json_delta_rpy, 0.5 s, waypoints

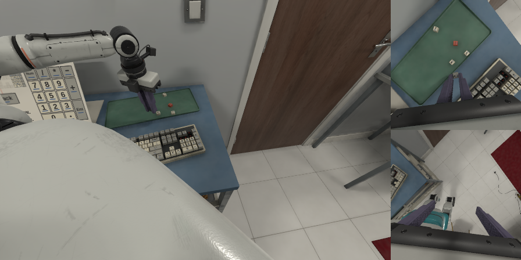R 314 -200 1265, 0 0 -100, 0 -100 0, 128. L 368 497 928, 11 5 -99, 34 -94 -1, 17. Base. Head 41 49. Camera 129 52 1337, 50 44 -75, 66 -75 0

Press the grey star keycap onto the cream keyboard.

{"right": {"position": {"x": -0.1, "y": 0.0, "z": 0.0}}, "left": {"position": {"x": 26.5, "y": -125.2, "z": -2.4}, "rotation": {"roll": -0.4, "pitch": -0.4, "yaw": -37.4}, "grip": 0.07}, "base": {"forward": 0.1, "left": 0.0, "turn_left": 0.0}}
